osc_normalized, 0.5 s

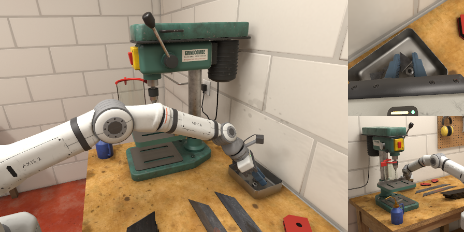R 39 -860 34, -32 -56 -76, -87 50 -1, 24. Camera -436 -381 533, 88 -29 -38, -32 -95 -3

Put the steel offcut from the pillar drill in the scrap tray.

[0.000, 0.000, 0.000, 0.000, 0.000, 0.000, 0.31]
